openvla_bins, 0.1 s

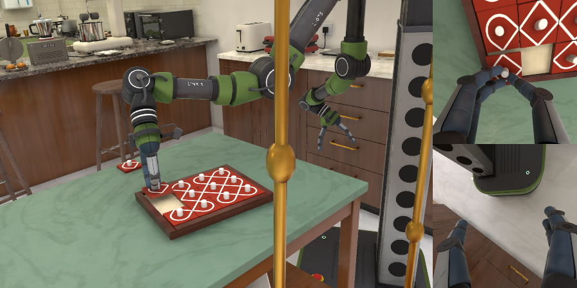R 540 1 1766, 23 97 -5, -91 23 34, 126, tips 0 -75 146, 12 74 147, -12 74 147. L -152 94 954, 7 93 37, 29 33 -90, 2, tips 0 11 146, 12 -12 148, -12 -5 145. Base. Camera 1293, -7 -93 -36

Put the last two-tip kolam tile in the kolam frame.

128 128 128 128 128 128 255 128 128 128 128 128 128 128 128 128 129 129 128 131 127 129 0 128 128 128 128 128 128 128 128 128 128 128 128
